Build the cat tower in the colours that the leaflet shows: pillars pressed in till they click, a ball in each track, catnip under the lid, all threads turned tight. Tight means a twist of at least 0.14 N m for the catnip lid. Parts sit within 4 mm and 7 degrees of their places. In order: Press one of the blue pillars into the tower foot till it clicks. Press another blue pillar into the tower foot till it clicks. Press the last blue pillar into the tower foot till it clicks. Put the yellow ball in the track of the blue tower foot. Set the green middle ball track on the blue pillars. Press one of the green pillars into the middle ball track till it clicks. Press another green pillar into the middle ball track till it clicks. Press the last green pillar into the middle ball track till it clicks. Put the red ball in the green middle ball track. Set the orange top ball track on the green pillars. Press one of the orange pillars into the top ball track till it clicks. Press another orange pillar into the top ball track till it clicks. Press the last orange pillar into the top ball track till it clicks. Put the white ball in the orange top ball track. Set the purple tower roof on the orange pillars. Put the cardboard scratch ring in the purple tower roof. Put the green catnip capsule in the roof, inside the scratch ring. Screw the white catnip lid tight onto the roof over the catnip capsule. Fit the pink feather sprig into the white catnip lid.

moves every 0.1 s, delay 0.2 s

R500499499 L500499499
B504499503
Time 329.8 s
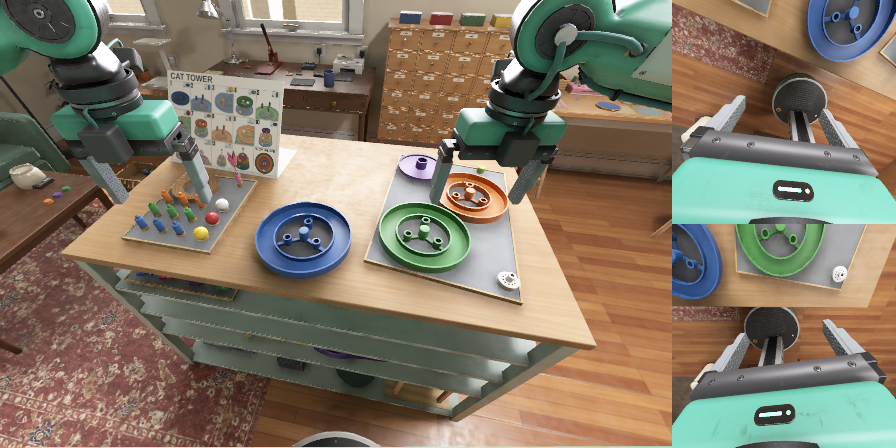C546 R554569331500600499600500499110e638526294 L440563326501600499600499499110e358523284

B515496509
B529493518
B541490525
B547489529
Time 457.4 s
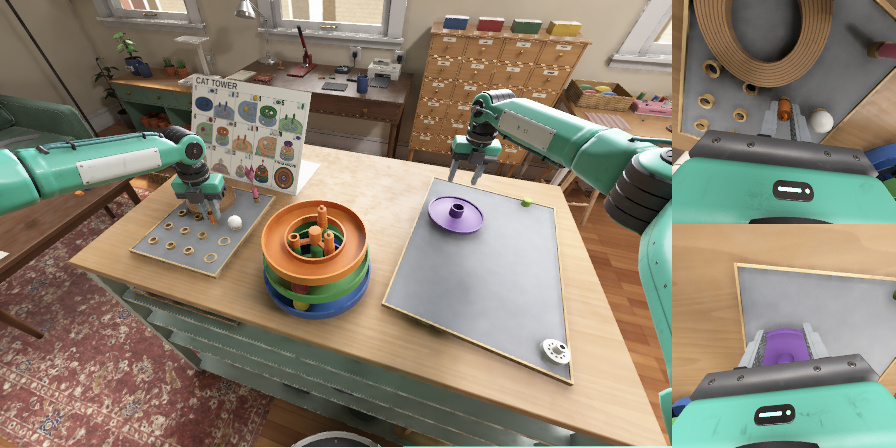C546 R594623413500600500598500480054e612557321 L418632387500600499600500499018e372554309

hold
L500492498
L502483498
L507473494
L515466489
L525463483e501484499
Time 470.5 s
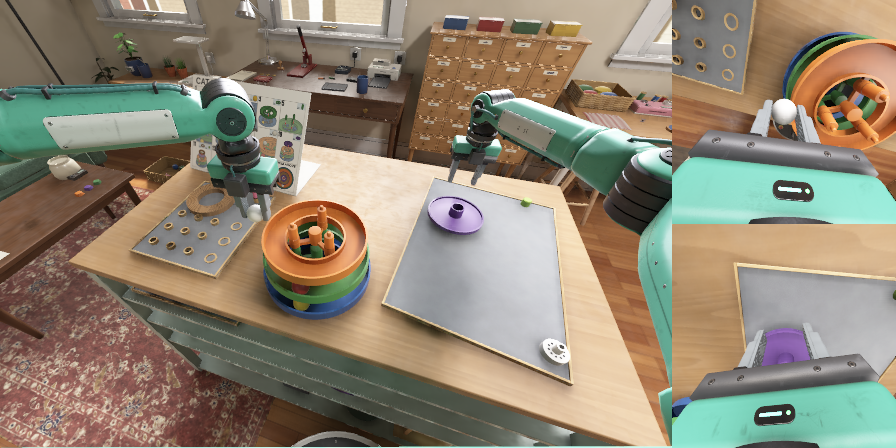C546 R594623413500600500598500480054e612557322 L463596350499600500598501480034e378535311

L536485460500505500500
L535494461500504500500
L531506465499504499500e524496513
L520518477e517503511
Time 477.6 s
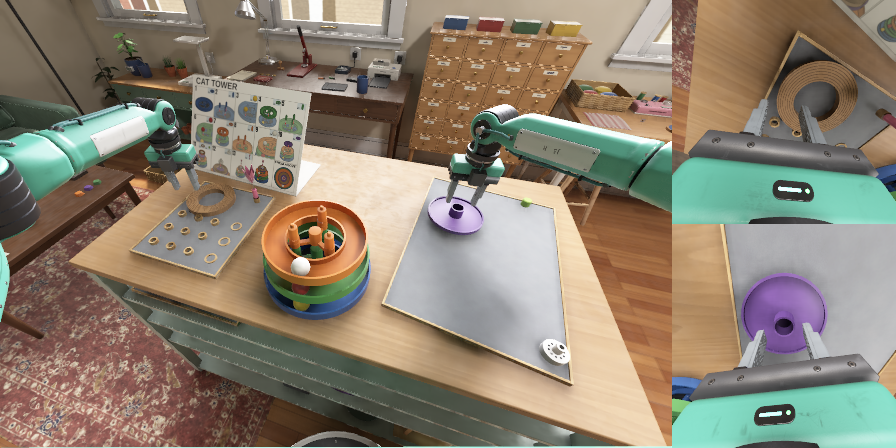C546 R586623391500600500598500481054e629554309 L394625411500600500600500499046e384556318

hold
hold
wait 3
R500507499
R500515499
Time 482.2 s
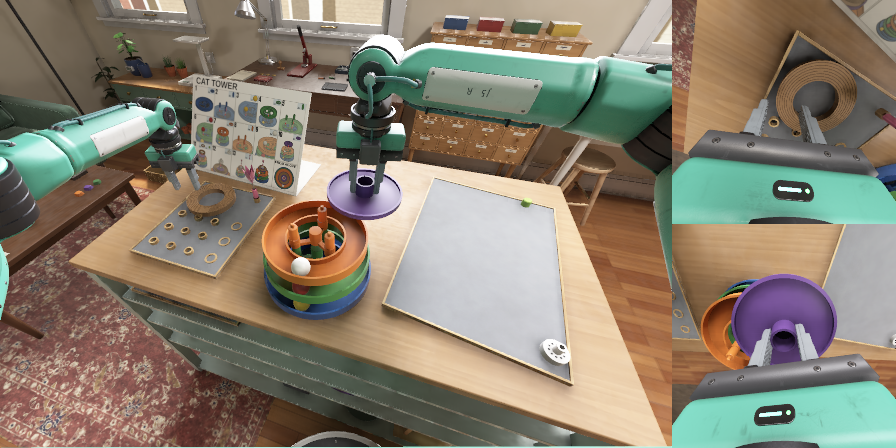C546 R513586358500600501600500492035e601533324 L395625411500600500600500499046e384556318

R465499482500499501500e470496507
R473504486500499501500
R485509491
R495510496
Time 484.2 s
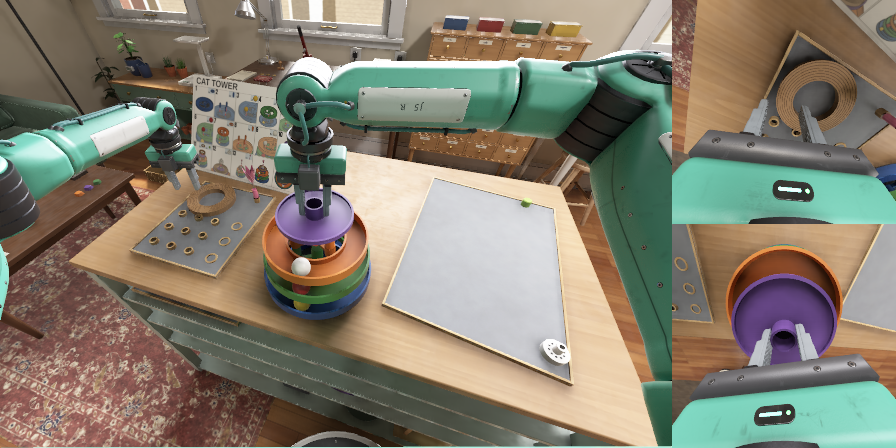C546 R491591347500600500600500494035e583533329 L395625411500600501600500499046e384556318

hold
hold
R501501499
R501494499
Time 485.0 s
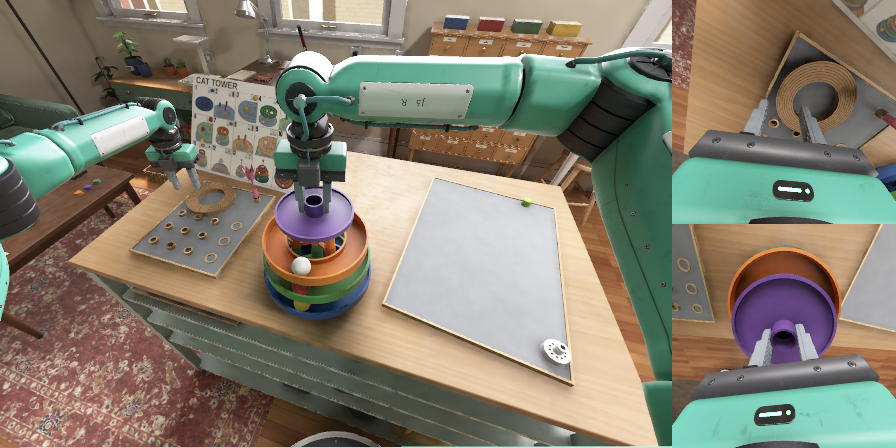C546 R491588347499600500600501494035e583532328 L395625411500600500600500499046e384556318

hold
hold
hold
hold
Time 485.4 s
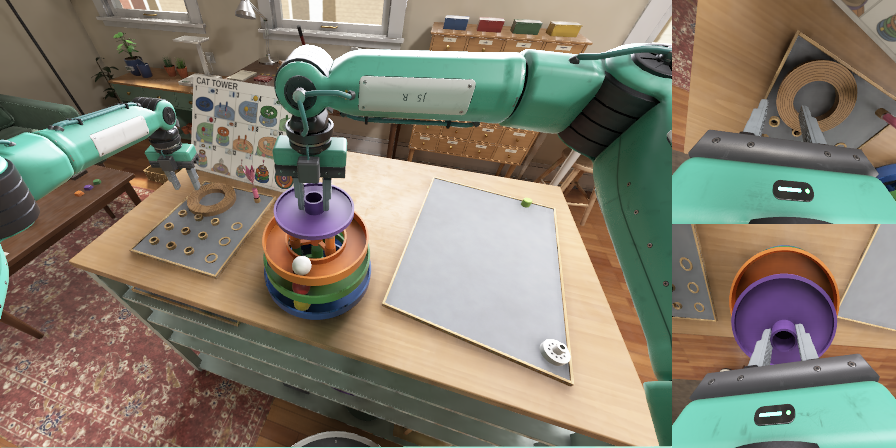C546 R491587347499600501600501494035e583531328 L395625411500600500600500499046e384556318

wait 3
R501493498498499500500
R501487496496499499500
R501484493491500499500
R500485490486500498500
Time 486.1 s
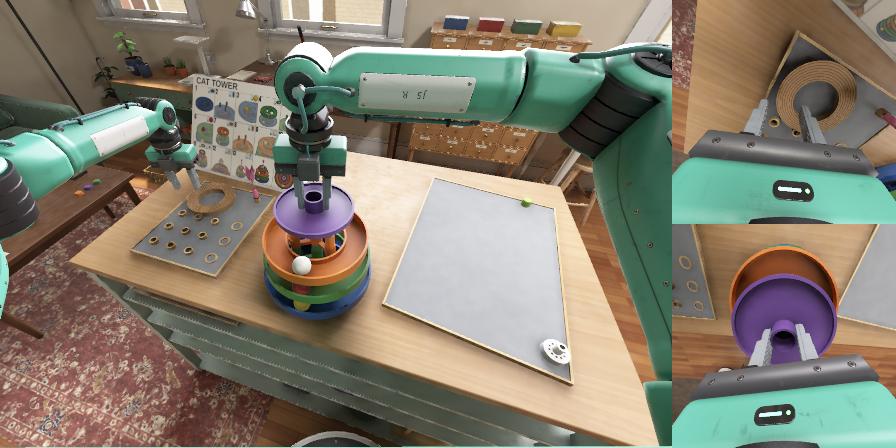C546 R491585347499600499600500495035e583531328 L395625411500600500600500499046e384556318

R500486487483500498500
R501487485482500497500
R501487484481500497500
R500488484481500498500e487507504
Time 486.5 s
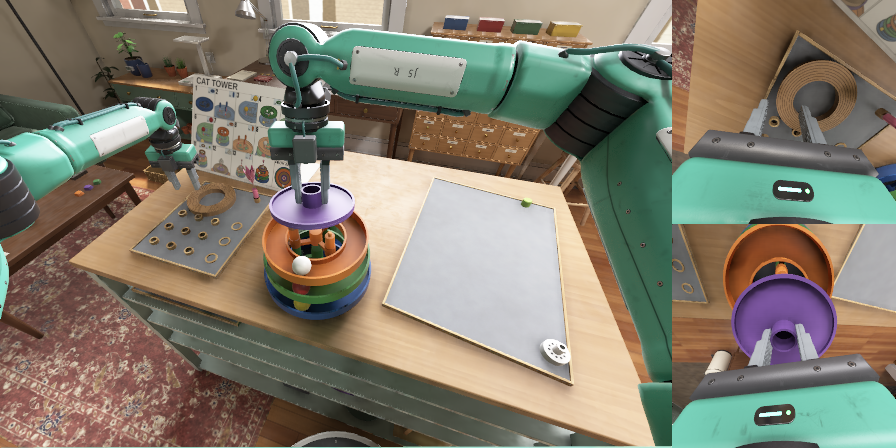C546 R491580343502598479600497495035e580531329 L395625411500600500600500499046e384556318

R500489484482500498500e488506503
R501488485483500498500e488501502
R500489486485500498500e490496500
R500490487488500498500e491496500
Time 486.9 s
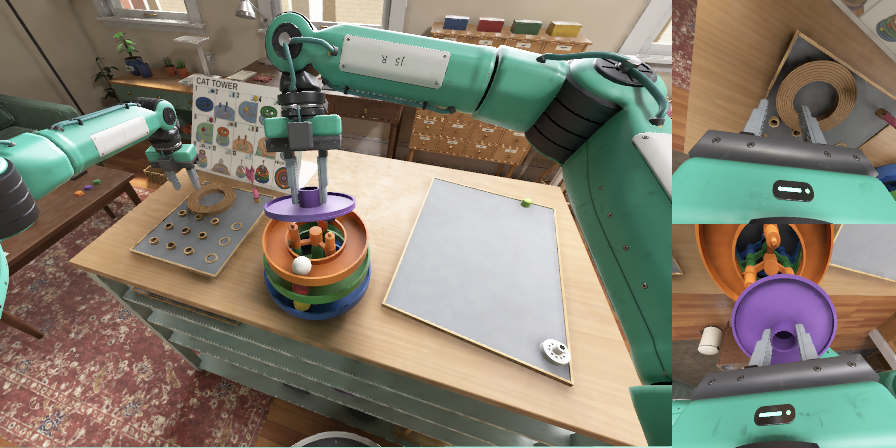C546 R491575337506588454600492496035e576533330 L395625411500600500600500499046e384556318

R500493489491500498500
R501495493494500499500
R501497496
hold
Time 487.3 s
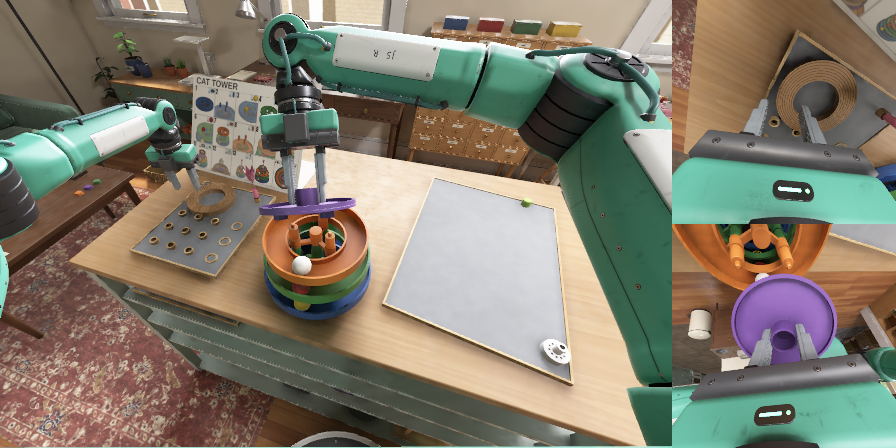C546 R490572332508579440599489498035e573532330 L395625411500600500600500499046e384556318

hold
hold
hold
hold
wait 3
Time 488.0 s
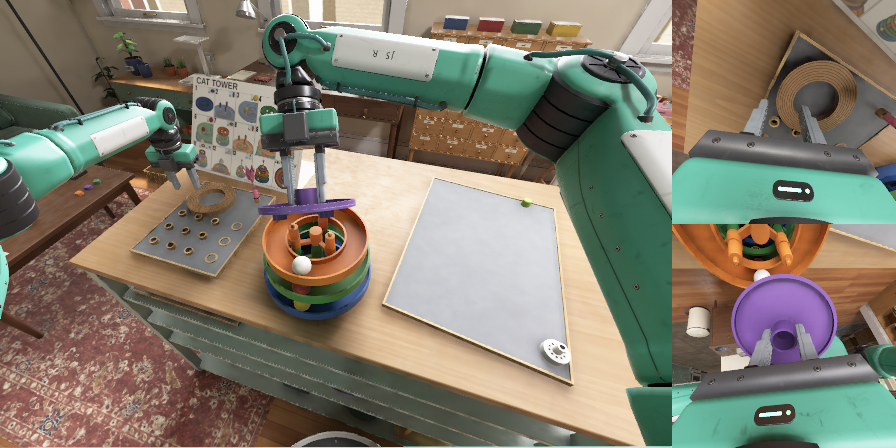C546 R490571332508579439599489498035e573533330 L395625411500600500600500499046e384556318

hold
R502499499
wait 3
R501497500501500501500
R502496503504500501500
R502501508510501501500
R502508512515502501500
R502512514518503502500
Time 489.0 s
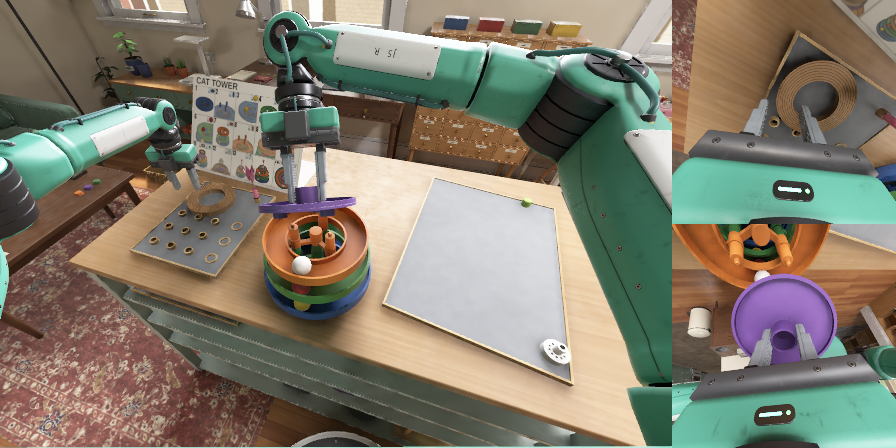C546 R490571333507580441599489498035e573532330 L395625411500600500600500499046e384556318

R502512514519503502500
R502512514519503502500e509490496
R501512513519502502500e509489495
R501512512519502502500
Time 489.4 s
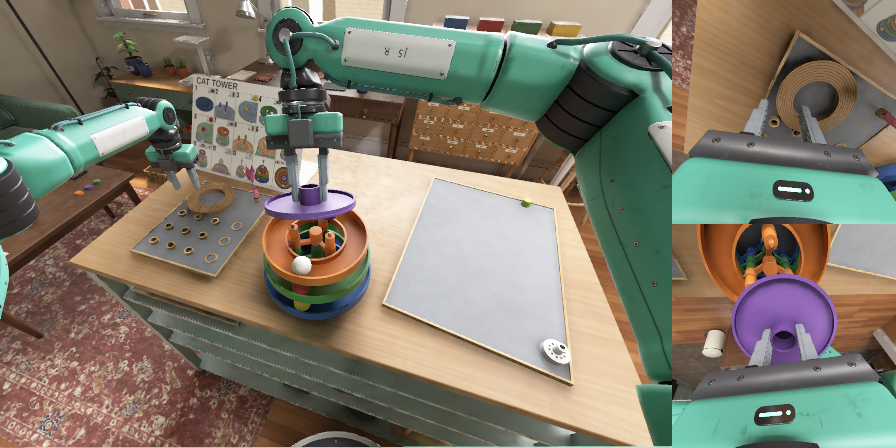C546 R491575339504592461599492492035e577529329 L395625411500600500600500499046e384556318

R501512511518502502500
R502512510515502502500
R501512507512502502500
R501512504508502501500
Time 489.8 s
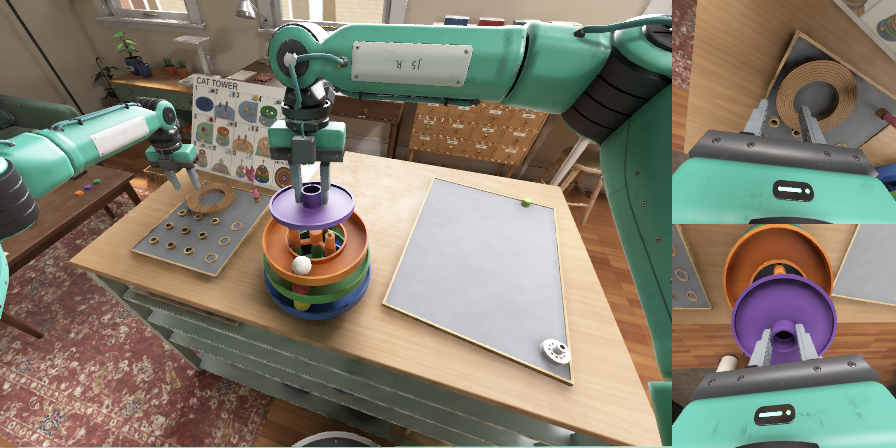C546 R491581344501599487599497488035e581524327 L395625411500600500600500499046e384556318

R501511501504501501500
R501507499
R501502499501500500500
hold
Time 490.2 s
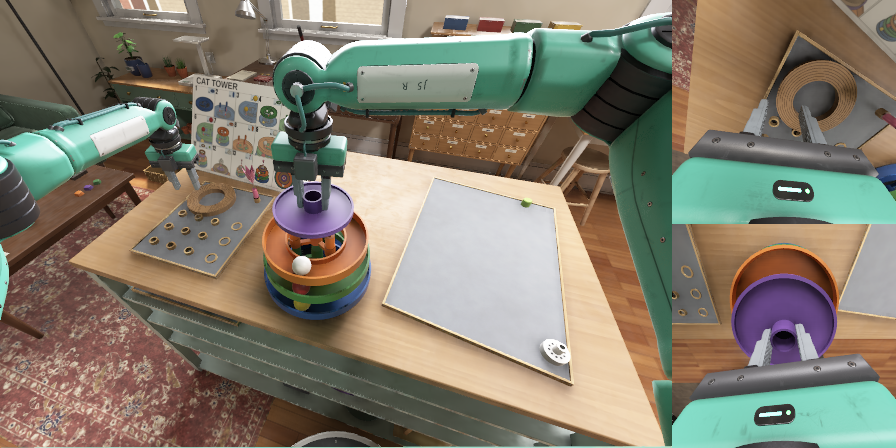C546 R491586347499600499599501486035e583525327 L395625411500600500600500499046e384556318

hold
hold
hold
hold
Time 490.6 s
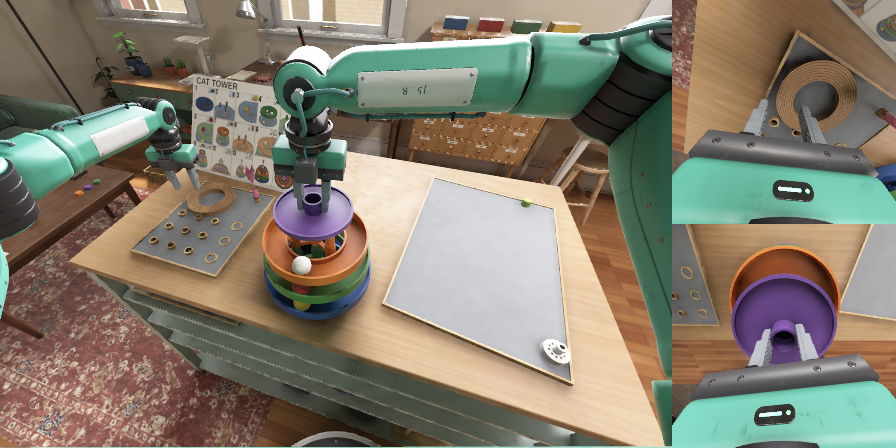C546 R491587347499600500599501486035e583525327 L395625411500600500600500499046e384556318

R502504499
R502509500
R502511500
R501508499
R501507499
R501510499
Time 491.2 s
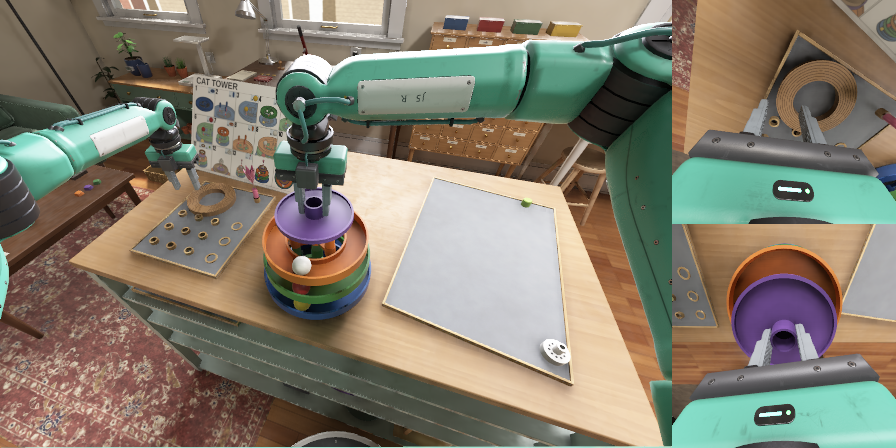C546 R491590347499600500599501486035e583527327 L395625411500600500600500499046e384556318

hold
R501510499
hold
hold
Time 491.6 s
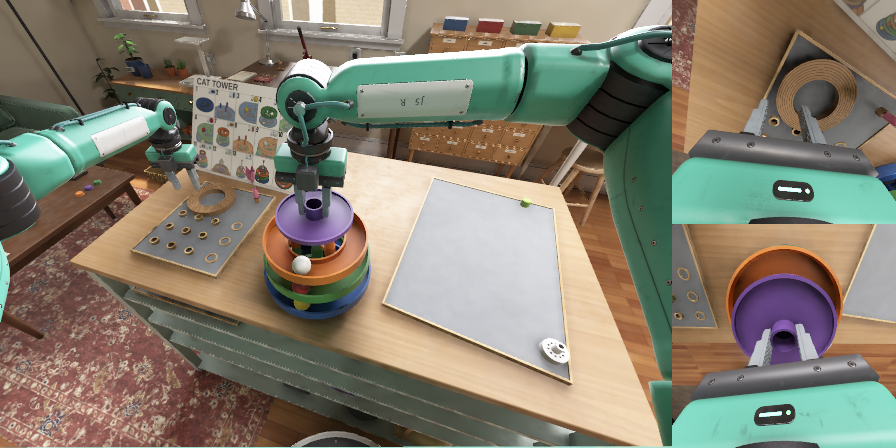C546 R491591348499600501599501486035e582527328 L395625411500600501600500499046e384557319

R501502499
R501495499
R501490499
R502487498e500493498
R502490497
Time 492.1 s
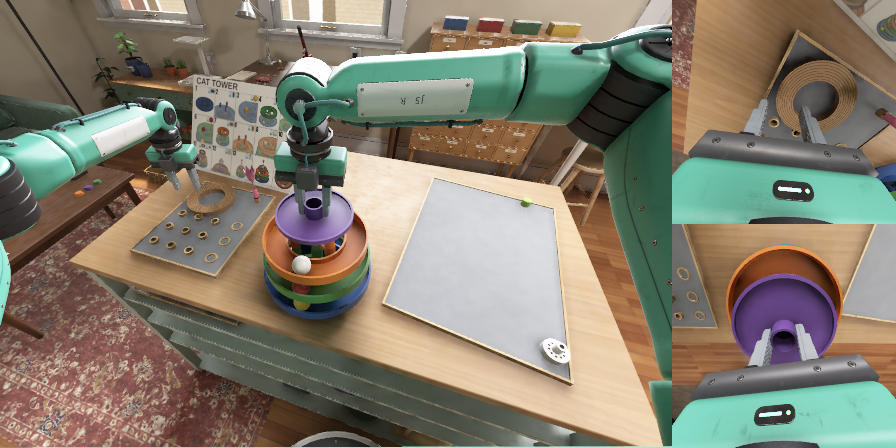C546 R491590347499600500599501486035e583527327 L395625411500600500600500499046e384556318

hold
hold
hold
hold
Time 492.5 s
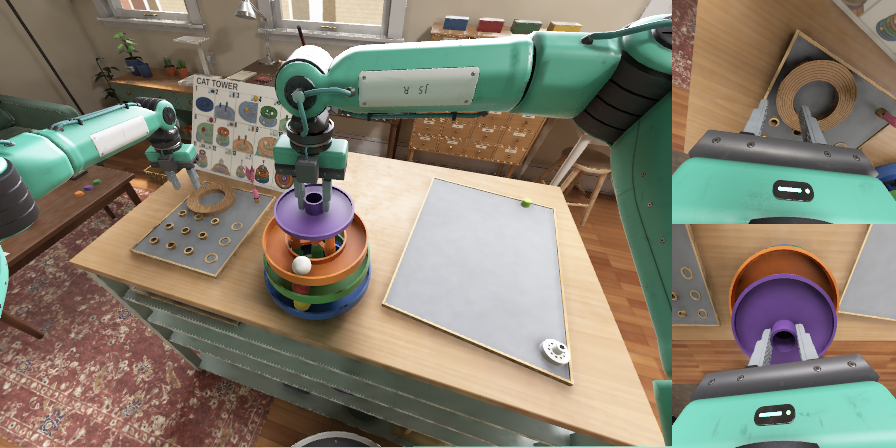C546 R491587347499600500599501486035e583525327 L395625411500600501600500499046e384556318

hold
hold
hold
hold
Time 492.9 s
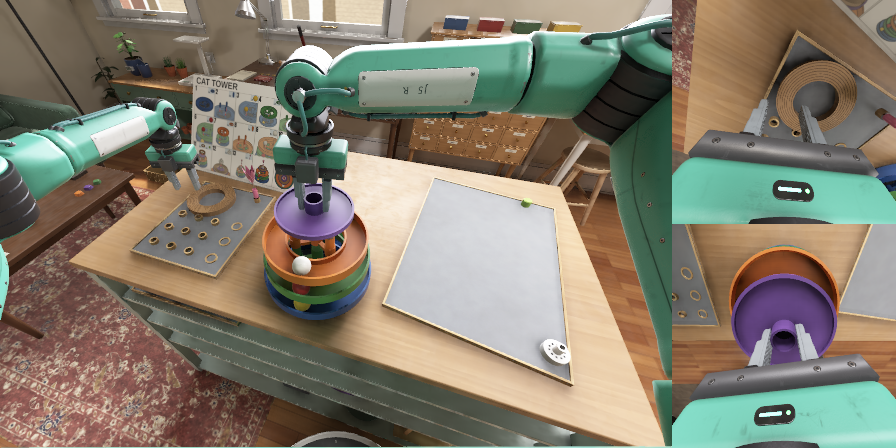C546 R491587347499600500599501486035e583525326 L395625411500600500600500499046e384556318

R501493498498500500500
R501488496496500500500
R500484493491500499500
R501484490486500498500
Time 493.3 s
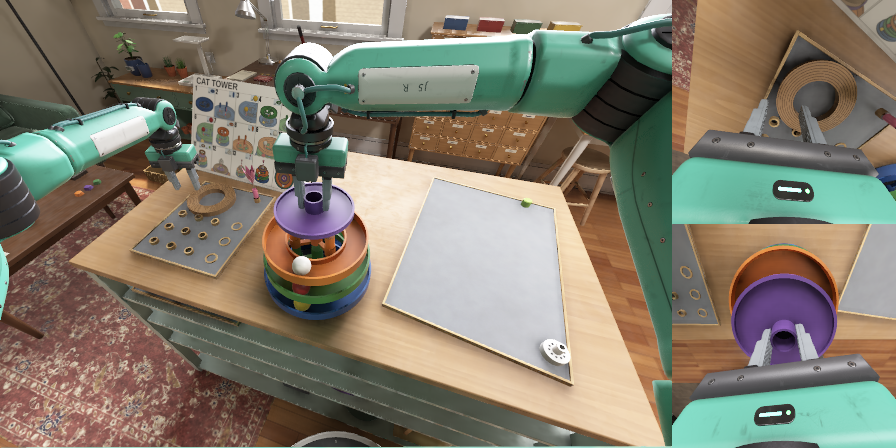C546 R491586347499600498599500486035e583525326 L395625411500600500600500499046e384556318

R500486487483500498500
R500487485482499498500
R500487485482499497500
R501488484482500497500
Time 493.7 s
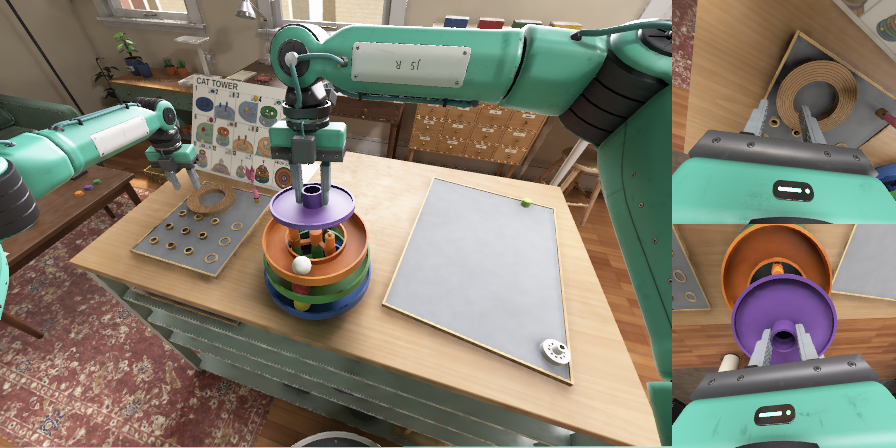C546 R491580343502598478599495486035e580526327 L395625411500600500600500499046e384556318

R500489484482500497500e488509504
R500489484483500498500e488508504
R500489486485500498500
R501490487488500498500
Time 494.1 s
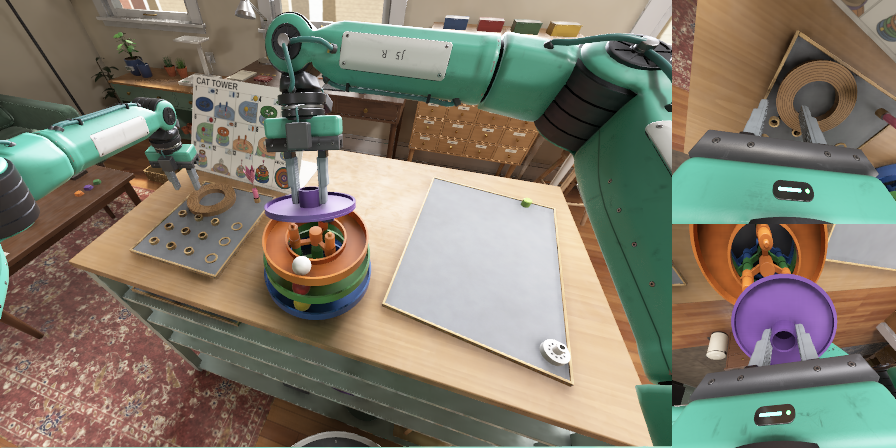C546 R491575337506589454599488489035e576529329 L395625411500600500600500499046e384556318

R501493490491500499500
R501495492494500500500
hold
R501498498
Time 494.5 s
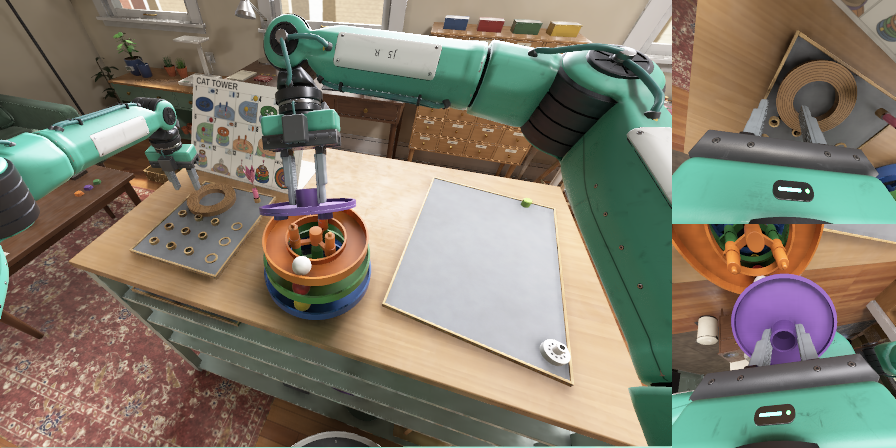C546 R490572332507580440598484491035e573531330 L395625411500600500600500499046e384556318

hold
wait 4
R501497501502500500500
R502496503504500500500
R502500508510499501500
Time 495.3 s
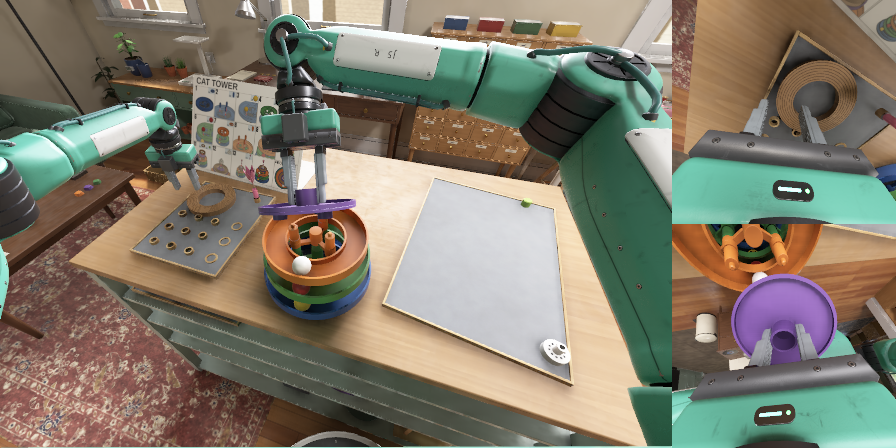C546 R490572332507579439598484491035e573532330 L395625411500600500600500499046e384556318

R502507512515499503500
R502512514518499503500
R503513514518499503500e508491496
R502512514519498503500
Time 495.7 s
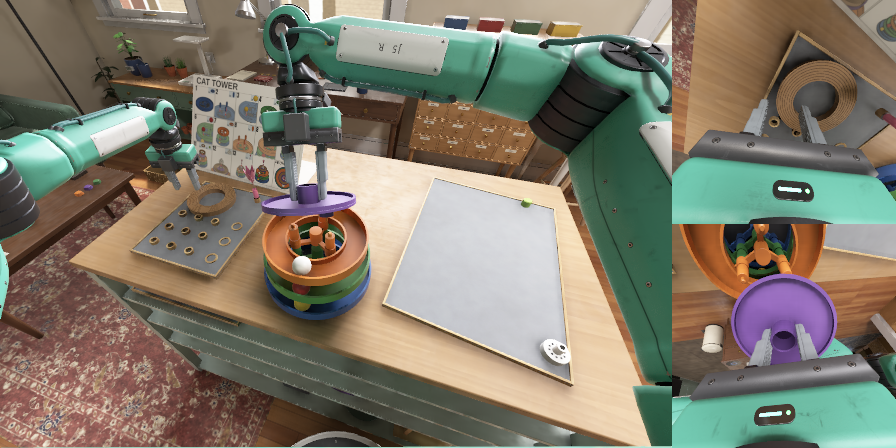C546 R491573336506588453599488490035e575529329 L395625411500600500600500499046e384556318

R502512513519498503500
R501512512519499503500
R502512512518499503500
R502512510516499503500
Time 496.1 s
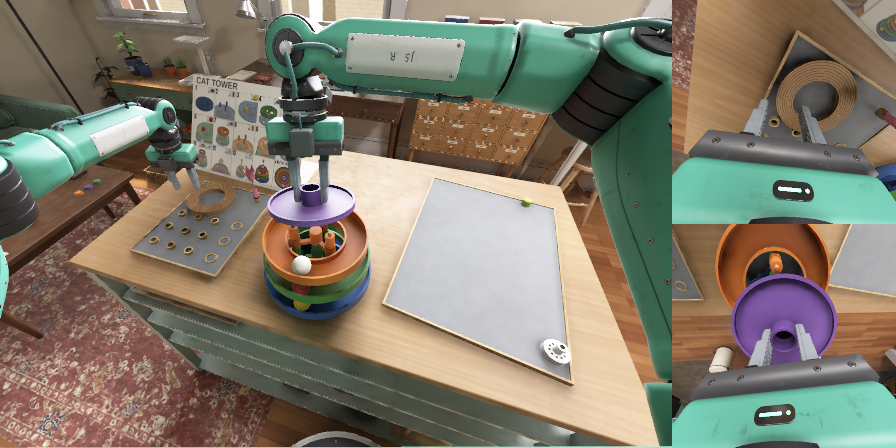C546 R491579342503597478599495490035e578525328 L395625411500600500600500499046e384556318

R501512506512499502500
R501512503508500501500
R501512501504500501500
hold
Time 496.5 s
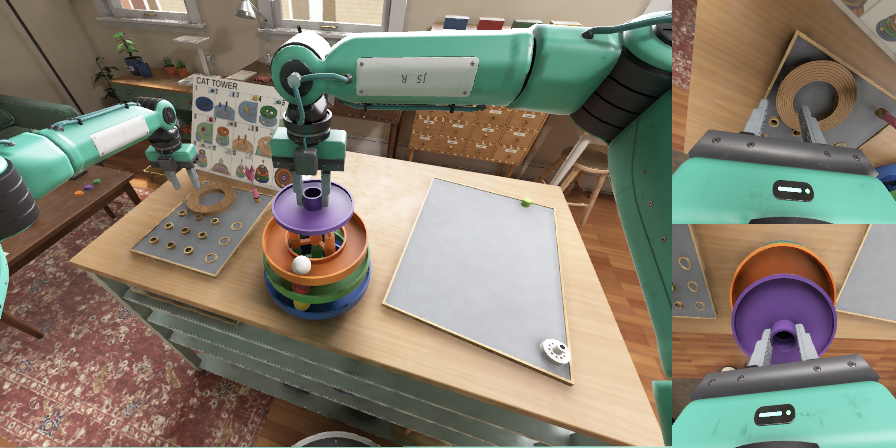C546 R491584346500600498600500491035e582524327 L395625411500600500600500499046e384556318

R501502499
hold
hold
hold
hold
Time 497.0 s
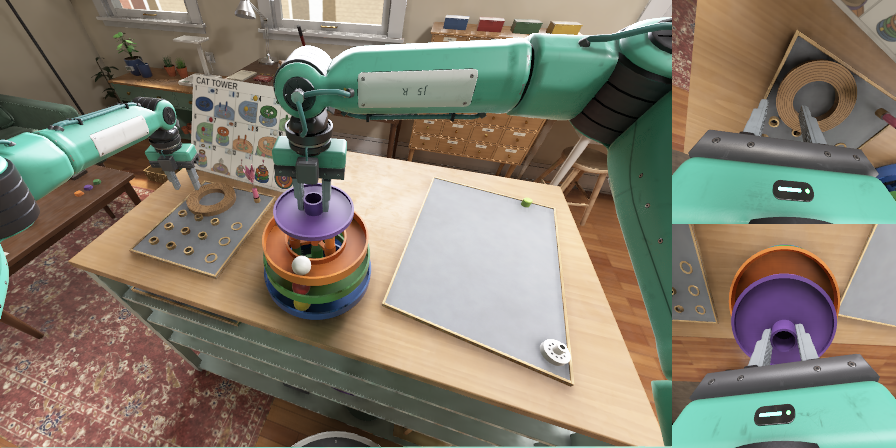C546 R491587347499600501600501491035e583525327 L395625411500600500600500499046e384556318

hold
R502503499
R502508500
R501510500
R501509499
R501508499
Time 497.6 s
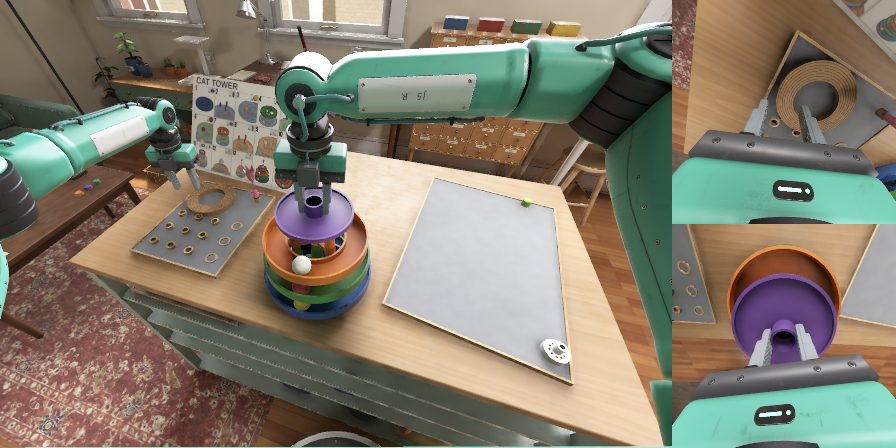C546 R491589347499600500600501491035e583526327 L395625411500600500600500499046e384556318

R501507499
R501504499
Re498499500
hold
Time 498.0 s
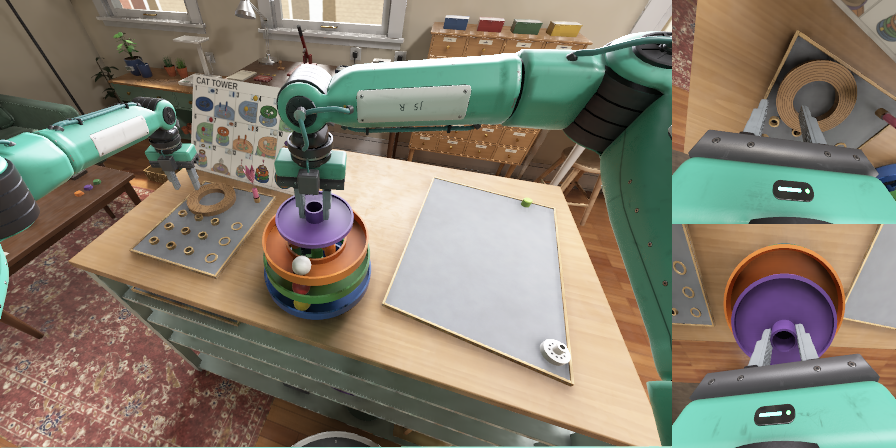C546 R491593347500600500600500491035e583528328 L395625411500600500600500499046e384556318

hold
R501499499500500500500
hold
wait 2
R501499499500500500516 L502507499500499500500
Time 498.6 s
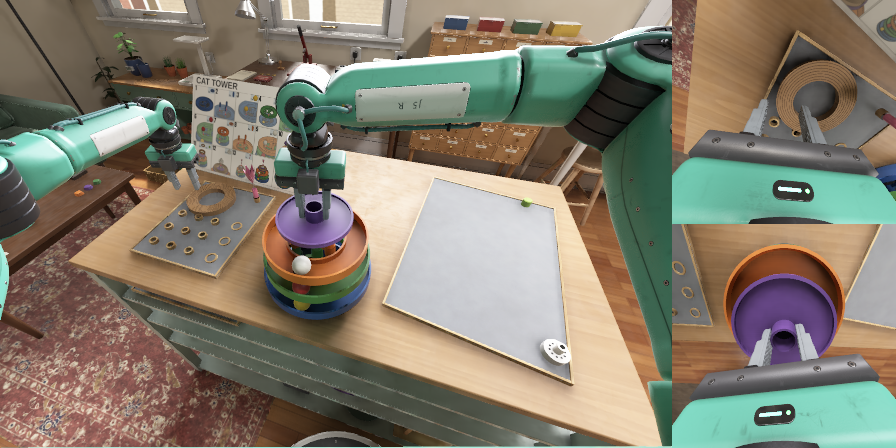C546 R491593347500600500600500491035e582527328 L395625411500600500600500499046e384556318

L502515499
L502519499
L501518499
L501514498
R501498499 L501509498500500500479
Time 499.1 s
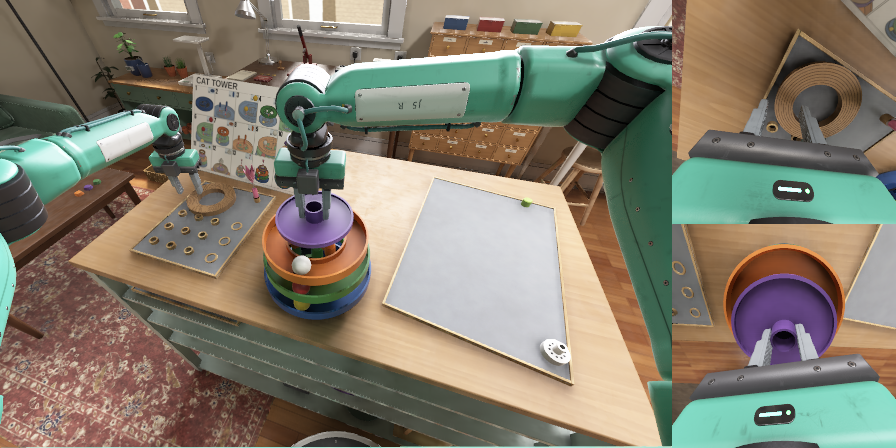C546 R491593347500600500600500491035e582527328 L395630411500600500600500500046e385559319

R501490498
R501483498 L501500499
R501481499
R502485499
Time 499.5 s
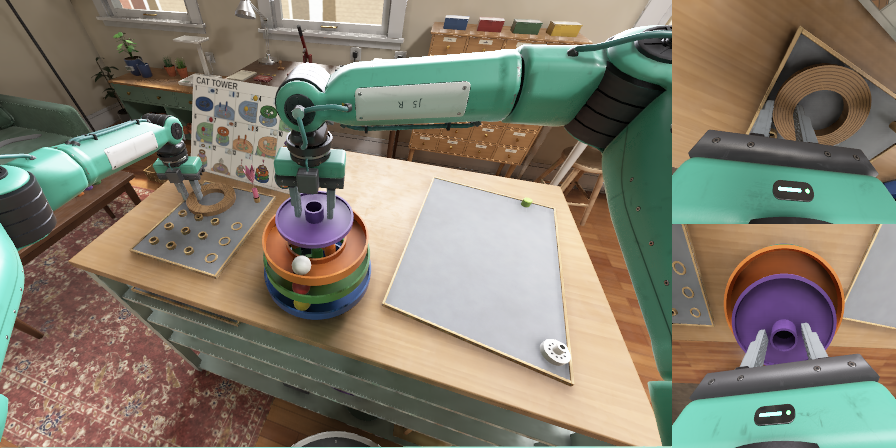C546 R491591347500600500600500491051e582527327 L395634411501600500600499500030e386562319

R501491499 L501500499500500501494
R501497499
hold
hold
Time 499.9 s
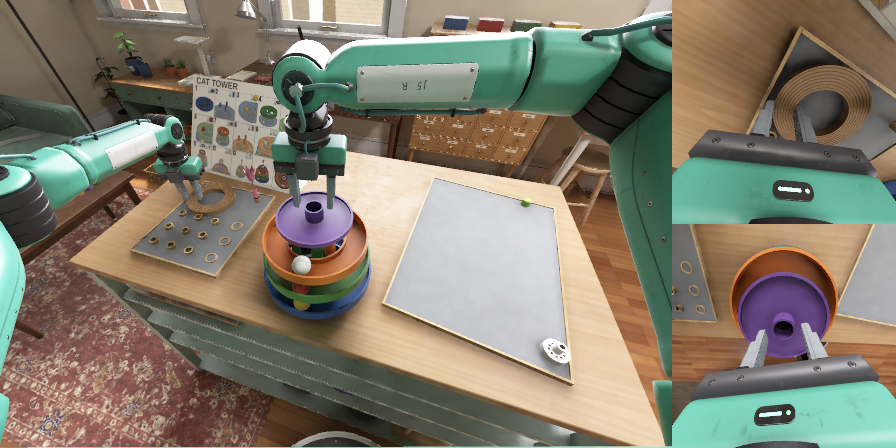C546 R491585347500600500600500491051e582524327 L395635411501600500600499500030e386562319

hold
R508491502 L501491499
R517484505501501501500 L501481498
R533486510501502501500 L502465498500500500500
R546494513501502500500e535500490 L504455496e499479500
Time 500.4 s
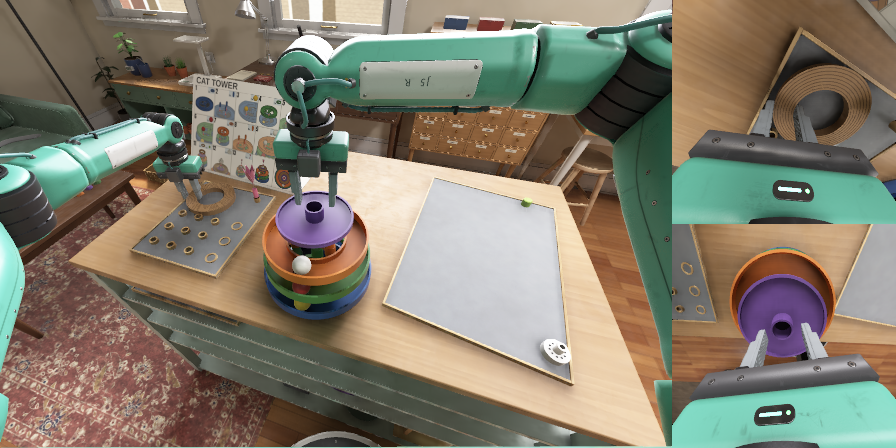C546 R493583348500600500600500491051e583524326 L395633411500600500600500500030e386561319

R553500517501503499500 L510449493e497475497
R553502518501504499500 L516449488e494473493
R553504518501504500500 L522453482
R553505518501504500500 L527457478
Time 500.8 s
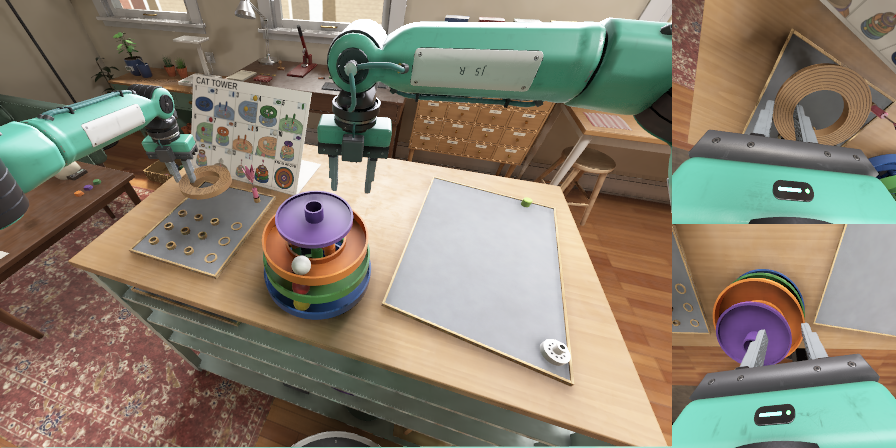C546 R511581354500600502599500487051e597523322 L397615410500600500600500500030e383553317

R553506518502504499500 L533462474
R553506518502504499500 L536466472
R552506518502504499500e529509484 L539471470
R552507518501505499492e526508484 L540474469e498485495
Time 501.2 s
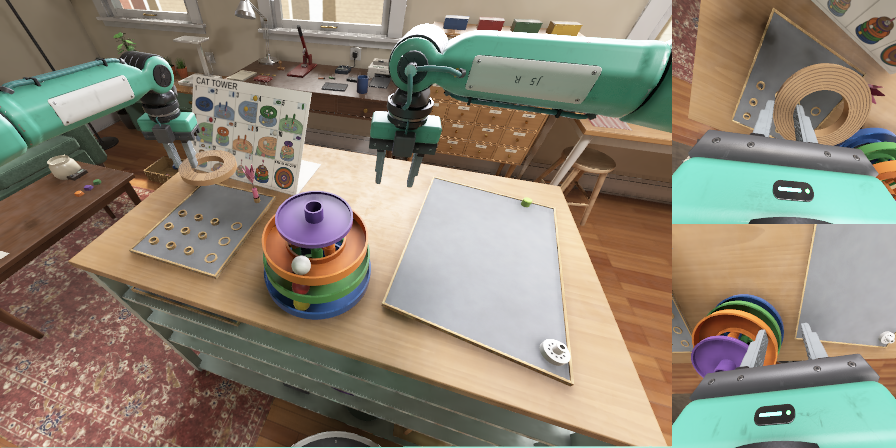C546 R533584362501600504598500481051e613527316 L409598400500600500600500500030e378543312

R552507518501505499500e524509485 L542477468e500486496
R552508518502505499500e523510485 L542480468e501488497
R552509518502505500500e520510486 L543483468e503490500
R551509518502505500500 L543484467e505490501
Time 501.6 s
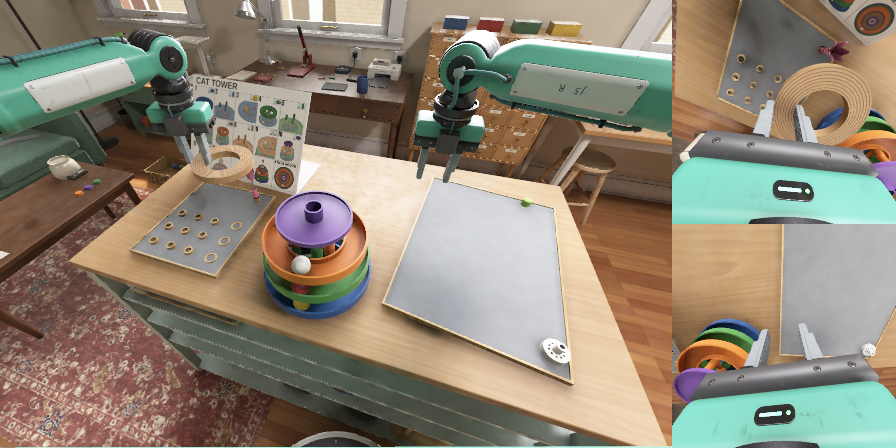C546 R555587370502600505597500475043e625531308 L425588388499600500600501500030e375537309

R551509519502505499500 L543486467
R551510519502505499500 L544488466
R551510518502505499500 L544490466
R551511518502505499500 L544492466500499499500e513491507
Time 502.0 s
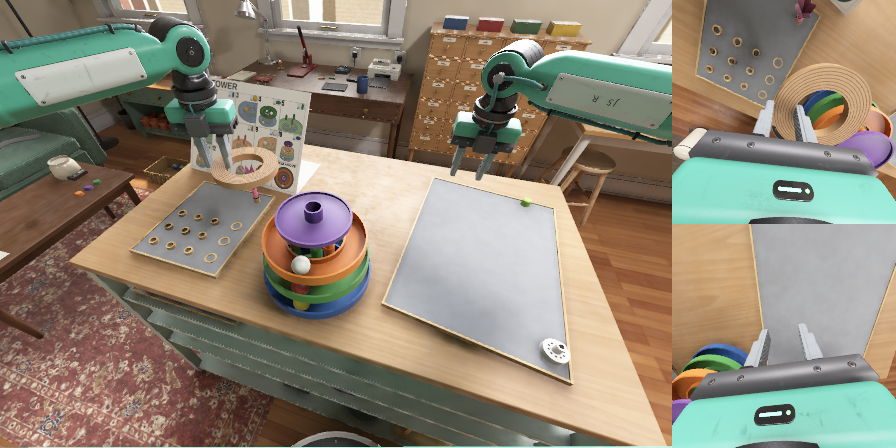C546 R576591378503600507595500468043e633535302 L442582374499600500600501500030e376532308

R550512518502505499500 L544494466e515490508
R550512518502504500500 L543495466e518491510
R550513518501504500500 L542498467e519493511
R549515518501505499500 L539502469e520496512
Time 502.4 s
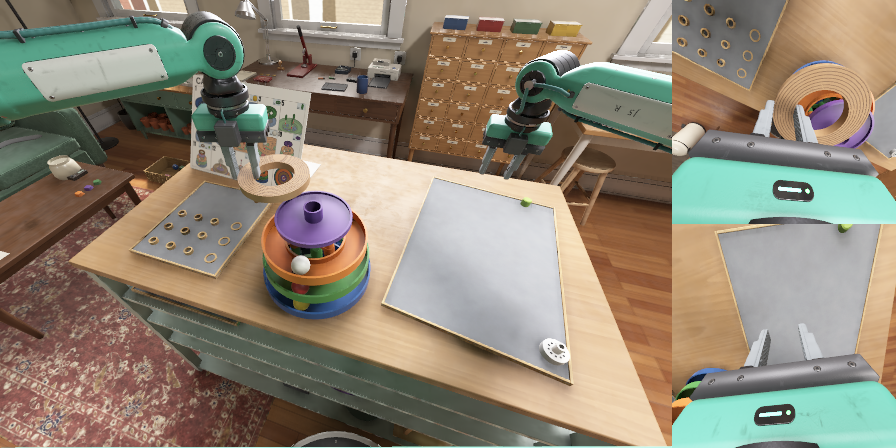C546 R597597386504599509592500462043e638540298 L460579360499600500600501501030e380528311

R548516518502505499500 L532507474e518498511
R547517518502504499500 L523512480e514501509
R547518518502504499500 L512514488
R545521518502503499500 L504512494
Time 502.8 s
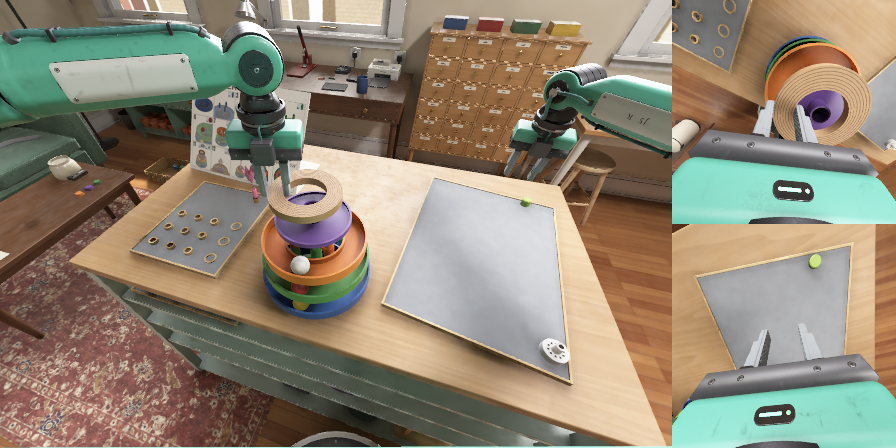C546 R618604394504599511590501456043e639543297 L475581348499600500600501501030e388525315

R541524518501503499500 L500507498
R535527516501503499500
R525528512
R515527508501502500500
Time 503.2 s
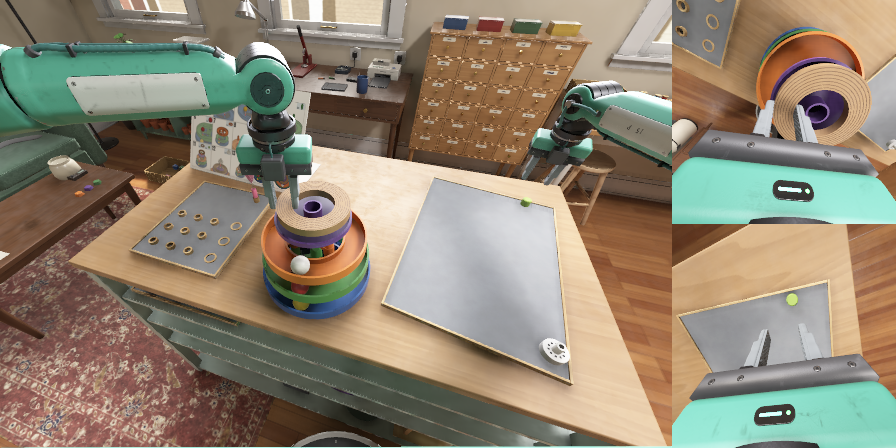C546 R637613401506599511587500452043e637549301 L478585346499600499600501501030e390527316

R506521504
R501514501
R499506500501500499500
hold
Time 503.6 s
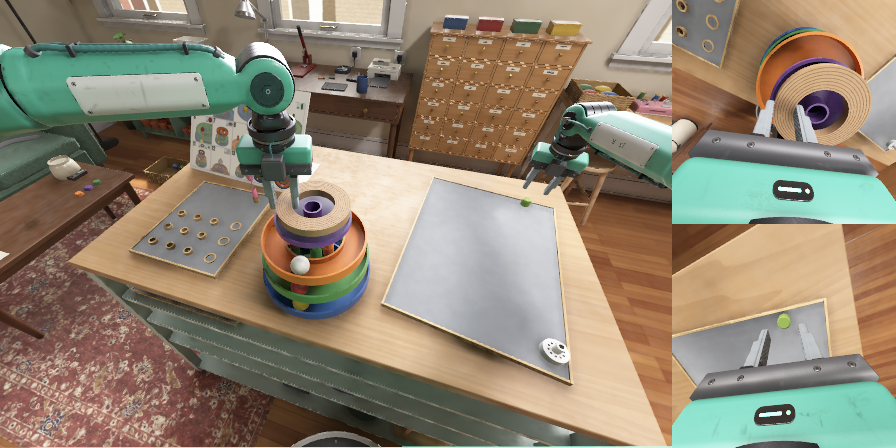C546 R643624404506599512586501450043e633555305 L478585346499600499600501501030e390527316

hold
hold
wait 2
R497497498 L498500499
L497500499
